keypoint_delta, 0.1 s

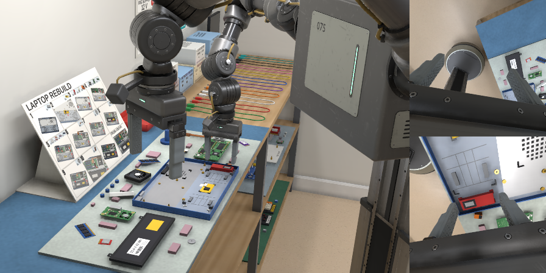R 79 703 1594, 0 100 0, -95 0 33, 72. L -67 395 881, 0 100 0, -62 0 79, 110. Base. Camera 766, 2 37 93, 100 -4 0

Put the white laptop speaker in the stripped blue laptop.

R471493488490497467512503511 L500500500 B500500500
